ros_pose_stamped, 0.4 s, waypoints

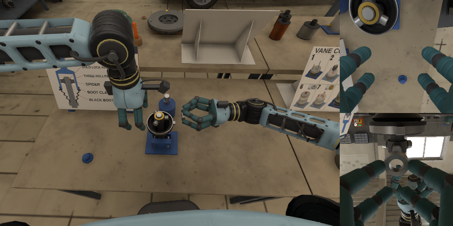R 404 -83 233, 5 100 -2, -100 5 0, 24, tips 18 -20 131, 19 21 131, -19 12 130, -19 -12 129. L 369 66 296, 0 0 -100, -100 9 0, 57, tips 19 37 131, 19 -37 131, -19 -36 131, -19 36 131. Base. Head -4 56. Camera 124 -6 662, 55 -4 -83, -8 -100 0
right_pose: {position: {x: 0.4044, y: -0.0827, z: 0.2329}, orientation: {x: -0.492, y: 0.516, z: 0.483, w: 0.509}}
right_gripper: {position: 0.0241}
right_thumb: {thumb_x: 0.0182, thumb_y: -0.0196, thumb_z: 0.1312}
right_index: {index_x: 0.0186, index_y: 0.0207, index_z: 0.1313}
right_middle: {middle_x: -0.0186, middle_y: 0.0118, middle_z: 0.1295}
right_ring: {ring_x: -0.0186, ring_y: -0.0117, ring_z: 0.1294}
left_pose: {position: {x: 0.3690, y: 0.0661, z: 0.2958}, orientation: {x: -0.674, y: 0.739, z: -0.001, w: 0.000}}
left_gripper: {position: 0.0570}
left_thumb: {thumb_x: 0.0189, thumb_y: 0.0366, thumb_z: 0.1312}
left_index: {index_x: 0.0186, index_y: -0.0367, index_z: 0.1309}
left_middle: {middle_x: -0.0186, middle_y: -0.0362, middle_z: 0.1312}
left_ring: {ring_x: -0.0186, ring_y: 0.0359, ring_z: 0.1309}
base: {forward: 0.0000, left: 0.0000, turn_left: 0.000}
head: {pan: -0.078, tilt: 0.979}

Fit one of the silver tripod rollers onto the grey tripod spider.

right_pose: {position: {x: 0.4032, y: -0.0796, z: 0.2344}, orientation: {x: -0.486, y: 0.513, z: 0.485, w: 0.515}}
right_gripper: {position: 0.0097}
right_thumb: {thumb_x: 0.0182, thumb_y: -0.0146, thumb_z: 0.1299}
right_index: {index_x: 0.0186, index_y: 0.0123, index_z: 0.1291}
left_pose: {position: {x: 0.3685, y: 0.0663, z: 0.2963}, orientation: {x: -0.674, y: 0.739, z: -0.001, w: 0.000}}
left_gripper: {position: 0.0569}
left_thumb: {thumb_x: 0.0189, thumb_y: 0.0367, thumb_z: 0.1312}
left_index: {index_x: 0.0186, index_y: -0.0364, index_z: 0.1309}
left_middle: {middle_x: -0.0186, middle_y: -0.0359, middle_z: 0.1311}
left_ring: {ring_x: -0.0186, ring_y: 0.0354, ring_z: 0.1308}
base: {forward: 0.0001, left: -0.0001, turn_left: 0.000}
